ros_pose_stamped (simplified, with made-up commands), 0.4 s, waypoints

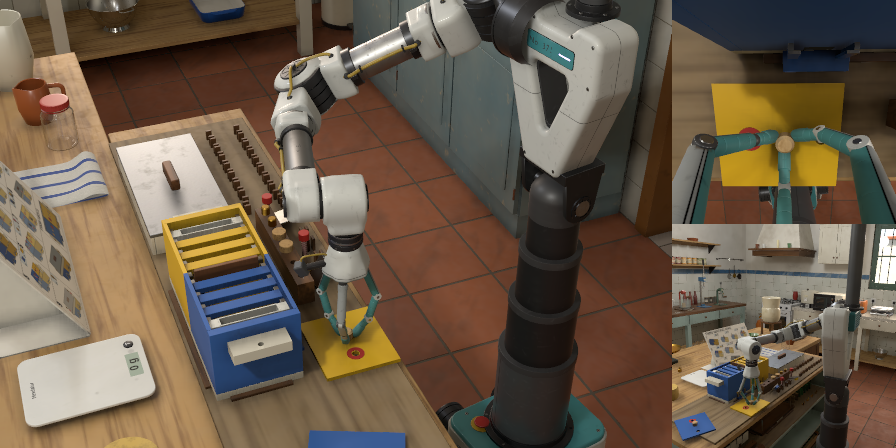R 437 -33 32, 0 1 -100, -63 -78 -1, 16, tips 0 -14 199, 13 8 199, -12 8 199. Base. Camera 1084 1137 1212, -39 -72 -57, -87 48 -2
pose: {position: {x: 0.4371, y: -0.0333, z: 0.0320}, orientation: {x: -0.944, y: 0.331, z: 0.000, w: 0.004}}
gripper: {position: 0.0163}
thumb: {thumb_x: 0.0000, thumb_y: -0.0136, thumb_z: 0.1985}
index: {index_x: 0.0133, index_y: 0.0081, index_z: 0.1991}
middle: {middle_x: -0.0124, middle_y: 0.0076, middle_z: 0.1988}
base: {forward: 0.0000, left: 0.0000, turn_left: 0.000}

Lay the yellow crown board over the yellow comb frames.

pose: {position: {x: 0.4376, y: -0.0332, z: 0.0445}, orientation: {x: -0.944, y: 0.331, z: 0.000, w: 0.005}}
gripper: {position: 0.0017}
thumb: {thumb_x: 0.0000, thumb_y: -0.0006, thumb_z: 0.1942}
index: {index_x: -0.0055, index_y: -0.0029, index_z: 0.1917}
middle: {middle_x: 0.0042, middle_y: -0.0022, middle_z: 0.1915}
base: {forward: 0.0001, left: -0.0002, turn_left: 0.000}
